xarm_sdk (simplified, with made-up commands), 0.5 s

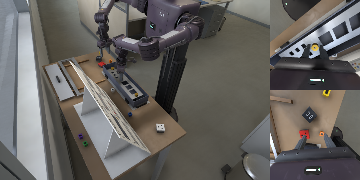R 348 -333 93, 0 -1 -100, -97 -24 0, 62. L 364 -43 60, 0 0 -100, 61 79 0, 32. Base. Camera 841 774 830, -43 -58 -69, -83 55 6
right.set_servo_cartesian([347.6, -333.3, 92.8, 179.9, -0.3, -76.3])
right.set_gripper_position(480)
left.set_servo_cartesian([363.7, -42.6, 59.6, 179.9, -0.1, 142.7])
left.set_gripper_position(244)
base.move(0.0, 0.0, 0.0)

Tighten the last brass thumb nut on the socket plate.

right.set_servo_cartesian([347.5, -333.3, 92.6, 179.9, -0.4, -76.3])
left.set_servo_cartesian([363.3, -42.1, 60.0, 179.9, -0.3, 153.2])
left.set_gripper_position(135)
base.move(0.1, 0.0, 0.0)
